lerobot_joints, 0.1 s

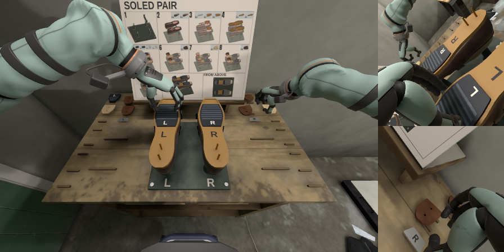R joints 84 82 -61 104 94 -68 54, 616 -284 81, -1 0 -100, 98 21 -1, 18, tips 13 18 90, 14 60 92, 5 37 62. L joints 100 61 -55 102 137 -84 1, 510 66 176, 1 0 -100, -4 100 0, 43, tips 13 -12 105, 17 -67 105, 3 -68 106. Torso joints 123. Base. Head 0 33. Camera 238 0 419, 64 0 -77, 0 -100 0
{"right_j1.pos": 84.4, "right_j2.pos": 82.2, "right_j3.pos": -60.9, "right_j4.pos": 103.6, "right_j5.pos": 94.2, "right_j6.pos": -68.4, "right_j7.pos": 54.2, "right_grip.pos": 22, "right_thumb_x.pos": 13.4, "right_thumb_y.pos": 18.0, "right_thumb_z.pos": 90.1, "right_index_x.pos": 14.2, "right_index_y.pos": 60.1, "right_index_z.pos": 91.6, "right_middle_x.pos": 5.1, "right_middle_y.pos": 36.6, "right_middle_z.pos": 62.3, "left_j1.pos": 99.8, "left_j2.pos": 61.4, "left_j3.pos": -55.3, "left_j4.pos": 102.4, "left_j5.pos": 137.3, "left_j6.pos": -84.0, "left_j7.pos": 1.4, "left_grip.pos": 54, "left_thumb_x.pos": 12.7, "left_thumb_y.pos": -11.6, "left_thumb_z.pos": 104.9, "left_index_x.pos": 17.3, "left_index_y.pos": -67.3, "left_index_z.pos": 105.5, "left_middle_x.pos": 3.2, "left_middle_y.pos": -67.6, "left_middle_z.pos": 105.6, "t1.pos": 122.5, "forward.pos": 0.0, "left.pos": 0.0, "turn_left.pos": 0.0, "pan.pos": 0.1, "tilt.pos": 32.6}

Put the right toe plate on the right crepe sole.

{"right_j1.pos": 83.7, "right_j2.pos": 80.7, "right_j3.pos": -62.0, "right_j4.pos": 103.3, "right_j5.pos": 89.3, "right_j6.pos": -68.9, "right_j7.pos": 60.3, "right_grip.pos": 22, "right_thumb_x.pos": 13.4, "right_thumb_y.pos": 17.9, "right_thumb_z.pos": 90.1, "right_index_x.pos": 14.2, "right_index_y.pos": 60.3, "right_index_z.pos": 91.7, "right_middle_x.pos": 5.1, "right_middle_y.pos": 36.6, "right_middle_z.pos": 62.0, "left_j1.pos": 99.8, "left_j2.pos": 61.4, "left_j3.pos": -55.3, "left_j4.pos": 102.4, "left_j5.pos": 137.3, "left_j6.pos": -83.9, "left_j7.pos": 1.4, "left_grip.pos": 54, "left_thumb_x.pos": 12.6, "left_thumb_y.pos": -11.1, "left_thumb_z.pos": 105.2, "left_index_x.pos": 17.2, "left_index_y.pos": -67.1, "left_index_z.pos": 105.5, "left_middle_x.pos": 3.4, "left_middle_y.pos": -67.1, "left_middle_z.pos": 104.9, "t1.pos": 122.6, "forward.pos": 0.0, "left.pos": 0.0, "turn_left.pos": 0.0, "pan.pos": -0.1, "tilt.pos": 32.4}
